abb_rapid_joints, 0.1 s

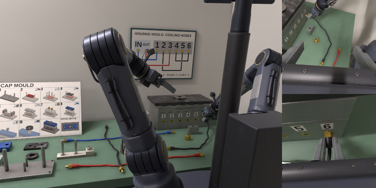R joints 18 27 4 106 112 -6 42, 579 -327 61, 66 0 -75, 0 -100 0, 14. L joints -24 -5 -8 110 35 60 103, 355 38 319, 15 -81 -56, -98 -20 3, 110. Torso joints 528. Base. Camera -525 389 526, 93 -26 -25, -26 -97 4
T_ROB_R: MoveAbsJ [18.3,27.0,4.0,105.6,111.6,-6.4,42.4], vmax, fine, tool0;
T_ROB_R: g_MoveTo 14.2;
T_ROB_L: MoveAbsJ [-24.4,-5.4,-7.9,110.2,34.8,59.7,103.0], vmax, fine, tool0;
T_ROB_L: g_MoveTo 110.0;
Set_torso [528.4];
Set_base [0.0,0.0,0.0];

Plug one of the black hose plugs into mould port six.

T_ROB_R: MoveAbsJ [18.5,27.0,4.2,105.6,111.7,-6.5,42.3], vmax, fine, tool0;
T_ROB_R: g_MoveTo 0.0;
T_ROB_L: MoveAbsJ [-24.4,-5.3,-7.9,110.2,34.8,59.7,103.0], vmax, fine, tool0;
Set_base [0.1,0.0,0.0];
